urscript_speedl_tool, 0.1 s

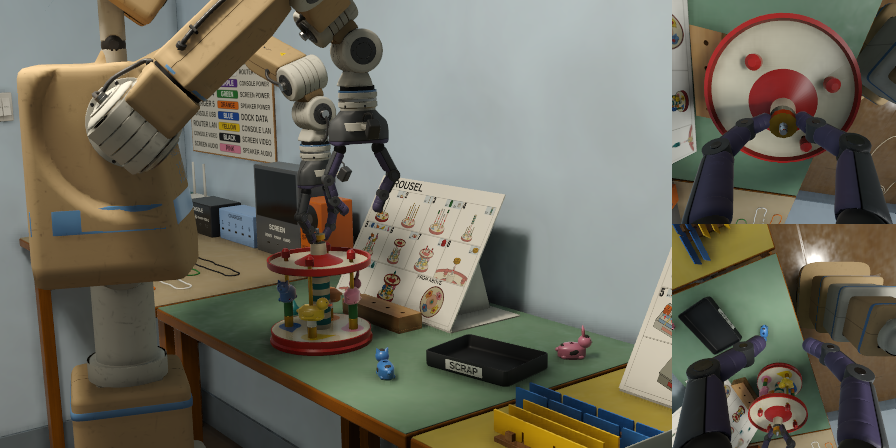R 30 245 1452, 0 100 0, -97 0 -22, 37, tips 0 -27 145, 0 27 146. L -47 361 1815, 0 100 0, -65 0 -76, 21, tips 0 19 146, 0 -19 146. Base. Camera 1356, -1 18 98, 100 3 0

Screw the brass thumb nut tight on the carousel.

speedl(in_tool([0.000, 0.000, 0.000, 0.00, 0.00, 0.00]), a=5) # right
rq_move(179) # right
set_thumb([0.000, 0.000, 0.000]) # right
set_index([0.000, 0.000, 0.000]) # right
speedl(in_tool([0.000, 0.000, 0.000, 0.00, 0.00, 0.00]), a=5) # left
rq_move(242) # left
set_thumb([0.000, 0.000, 0.000]) # left
set_index([0.000, 0.000, 0.000]) # left
set_base([0.000, 0.000, 0.00])
